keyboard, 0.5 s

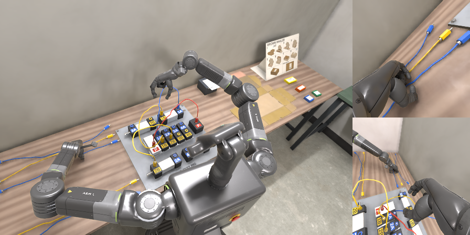R -4 712 738, -7 95 -30, -97 0 23, 45, tips 15 17 124, 24 77 126, 7 77 125, -10 40 66, -22 39 60. L -419 1066 595, 2 100 -4, 37 -5 -93, 9, tips 18 -29 106, 18 -64 107, 7 -43 75, -10 -40 66, -22 -39 60. Base. Camera 1863, 7 76 64, 100 -10 0

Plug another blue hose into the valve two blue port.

L> f1 x9 thumb 0 -5 0 index 1 8 0
